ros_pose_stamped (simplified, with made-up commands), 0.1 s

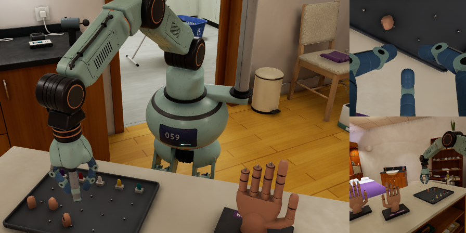R 606 -114 124, -1 1 -100, 0 100 1, 30, tips 0 -23 147, 20 12 147, -19 11 147. Base. Camera 1192 267 684, -85 -21 -48, -25 97 1
pose: {position: {x: 0.6058, y: -0.1139, z: 0.1239}, orientation: {x: 0.002, y: -1.000, z: -0.004, w: 0.003}}
gripper: {position: 0.0296}
thumb: {thumb_x: 0.0000, thumb_y: -0.0231, thumb_z: 0.1467}
index: {index_x: 0.0195, index_y: 0.0118, index_z: 0.1468}
middle: {middle_x: -0.0195, middle_y: 0.0112, middle_z: 0.1466}
base: {forward: 0.0000, left: 0.0000, turn_left: 0.000}

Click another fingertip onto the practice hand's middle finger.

pose: {position: {x: 0.6102, y: -0.1470, z: 0.0889}, orientation: {x: 0.045, y: -0.999, z: 0.000, w: 0.002}}
gripper: {position: 0.0298}
thumb: {thumb_x: 0.0000, thumb_y: -0.0232, thumb_z: 0.1470}
index: {index_x: 0.0194, index_y: 0.0119, index_z: 0.1469}
middle: {middle_x: -0.0197, middle_y: 0.0114, middle_z: 0.1467}
base: {forward: 0.0000, left: -0.0001, turn_left: 0.000}
